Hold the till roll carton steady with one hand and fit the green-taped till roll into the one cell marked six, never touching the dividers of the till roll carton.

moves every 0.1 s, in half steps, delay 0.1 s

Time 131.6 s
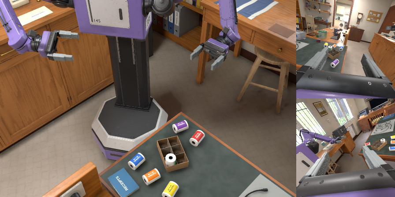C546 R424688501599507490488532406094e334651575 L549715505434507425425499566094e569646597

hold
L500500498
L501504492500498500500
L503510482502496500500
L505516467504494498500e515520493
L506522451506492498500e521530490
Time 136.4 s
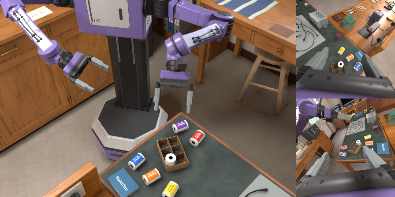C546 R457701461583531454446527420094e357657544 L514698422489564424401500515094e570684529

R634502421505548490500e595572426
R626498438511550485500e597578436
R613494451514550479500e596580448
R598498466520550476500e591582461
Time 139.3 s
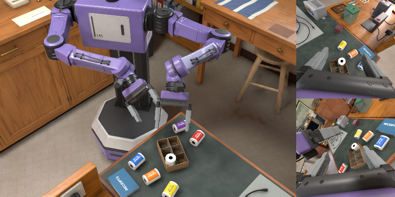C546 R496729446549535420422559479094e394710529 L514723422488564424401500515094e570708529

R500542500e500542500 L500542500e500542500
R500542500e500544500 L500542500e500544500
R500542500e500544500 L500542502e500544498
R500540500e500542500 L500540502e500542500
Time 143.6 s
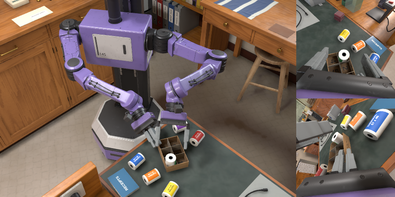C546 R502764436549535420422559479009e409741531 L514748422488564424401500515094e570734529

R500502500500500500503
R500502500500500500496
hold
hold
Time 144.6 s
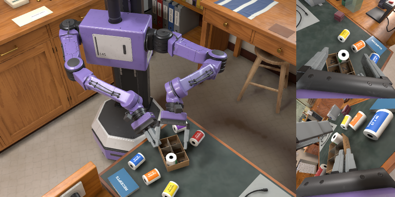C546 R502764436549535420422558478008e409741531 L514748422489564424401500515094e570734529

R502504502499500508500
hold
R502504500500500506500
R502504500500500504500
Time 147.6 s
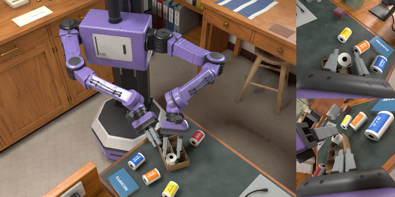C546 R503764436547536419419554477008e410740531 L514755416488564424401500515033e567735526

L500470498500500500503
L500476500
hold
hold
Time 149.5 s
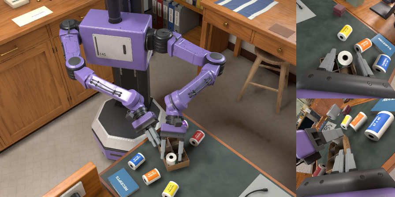C546 R503764436547536419419554477008e410740531 L514760416488564424401500515054e568736526

hold
L500500500500500500477
hold
hold
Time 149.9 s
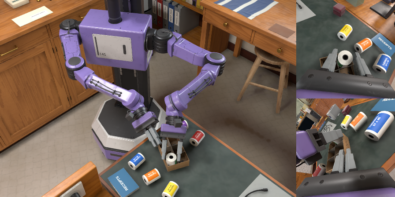C546 R503764436547536419419554477008e410740531 L514760416488564424401500515039e568736526

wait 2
L500494498
L500488498
L500480498
L500478500
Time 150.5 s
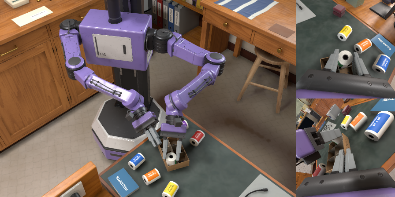C546 R503764436547536419419554477008e410740531 L514759416488564424401500515039e568735526

L500474500
L500474500
L500472500
L500474500
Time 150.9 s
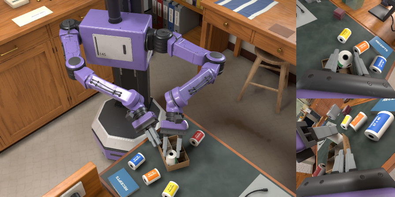C546 R503764436547536419419554477008e410740531 L514754416488564424401500515039e567734526

L500468498
L500464498
L500468498
L500474500
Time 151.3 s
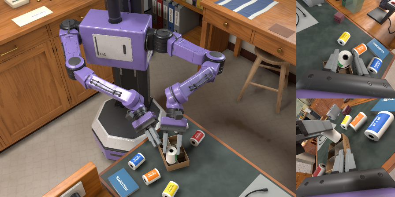C546 R503764436547536419419554477008e410740531 L514748416488564424401500515039e567732525

hold
hold
hold
hold
L503496510
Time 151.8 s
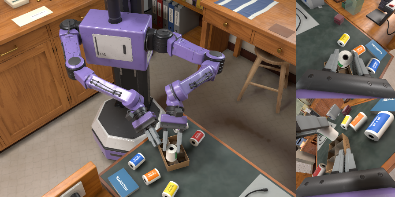C546 R503764436547536419419554477008e410740531 L514746416488564424401500515039e567732525

R502504500500500502500 L506494524
L510490547
L513488569
R502504500500500502500 L519490591
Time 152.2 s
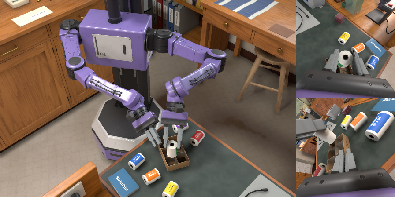C546 R503764436546537419419554477008e410740531 L516745423489564424401500515039e571732530

L520496599
L517510585
L511522559
L506528532
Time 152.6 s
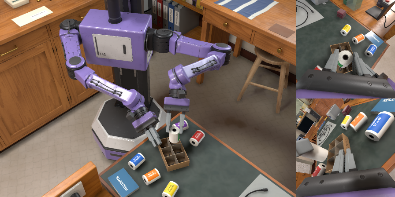C546 R503764436546537419418553477008e410740531 L518745439489564424401500515039e578732542

L503526512
hold
L500508500
hold
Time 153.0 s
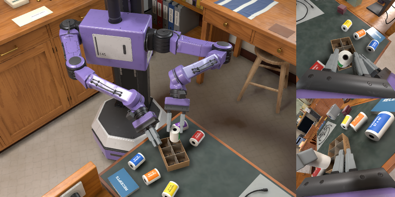C546 R503764436546537419418553477008e410740531 L519749440488564424401500515039e579733544

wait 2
L500502500
L500506500
L500510500
L500514500
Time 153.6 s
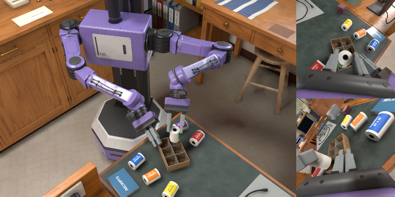C546 R503764436546537419418553477008e410740531 L519749440488564424401500515039e579733544

L500514500
L500514500
L500514500
L500514500
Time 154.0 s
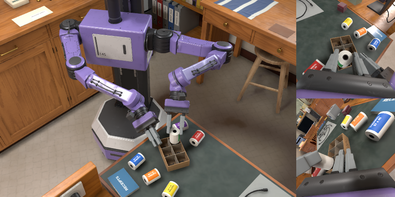C546 R503764437546537419418553477008e410740531 L519752440488564424401500515039e579733544

L500514500
L500514500
L500516500
L500516500
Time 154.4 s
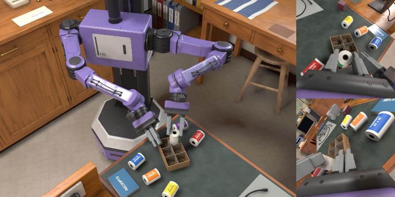C546 R503764437546537419418553477008e410740531 L519754440489564424401500515039e579734545

L500514498
L500514498
L500514500
L500514500
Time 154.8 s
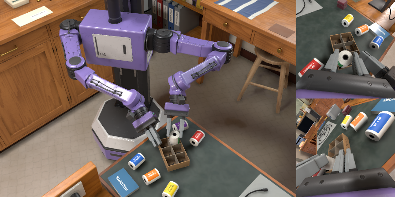C546 R503764437546537419418553477008e410740531 L519757440488564424401500515039e579734545

L500514500
L500514500
L500514500
L500512500
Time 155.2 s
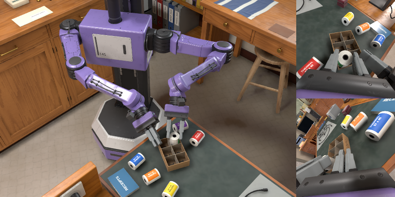C546 R503764437546537419418553477008e410740531 L519759440489564424401500515039e579734545

L500508498
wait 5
L500502498
hold
hold
R500502498 L500504498500500500510
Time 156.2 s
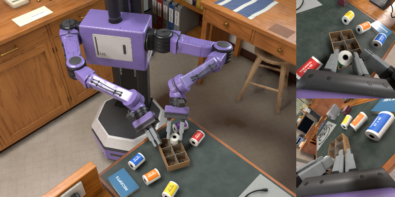C546 R503764437546537419418553477008e410740531 L519760440488564424401500515039e579734545

L500502498500500500508
L500494500
L500480504
L505460508
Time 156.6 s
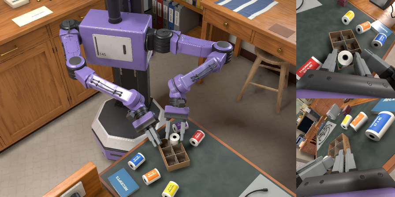C546 R503764436546537419418553477008e410740531 L519759440488564424401500515047e579734545

R500502500500500500509 L511444515500500500513
L526430528
R498500500 L539426541500500500507
R496492506 L546428545
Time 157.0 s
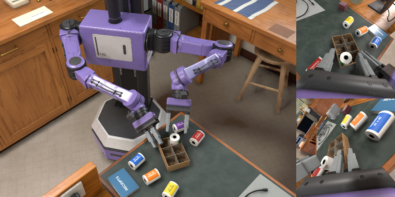C546 R503765436546537419418553477017e410740531 L523748445488564424401500515067e581733549

R491482515500500500504 L541436543500500500503
R486472525 L531452532
R477460536500500500525 L522468520
R470446552 L511484509
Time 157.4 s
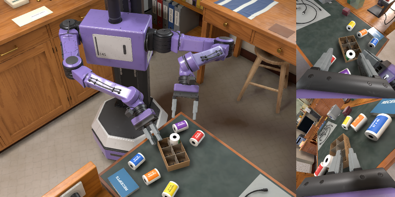C546 R501760440546537419418553477046e405737530 L529739451488564424401500516070e583733555

R465436563500500500525
R463434565
R466440559500500500509
R475454544
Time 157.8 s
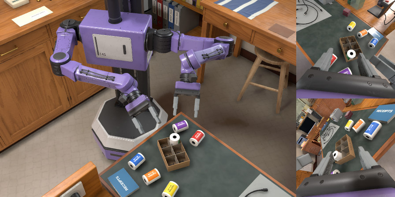C546 R495749451546536419418553477081e392730529 L529738451488564424401500515070e583733556

R484470529
R491486517
R496494506
hold
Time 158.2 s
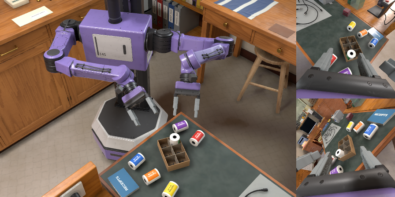C546 R492746455546537419418553477081e388727529 L529738451488564424401500515070e583733556

hold
hold
hold
hold
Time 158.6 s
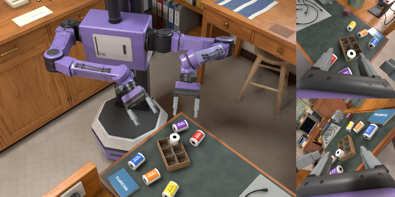C546 R492746455546537419418553477081e388727529 L529738451488564424401500515070e583733556

L500498502
hold
hold
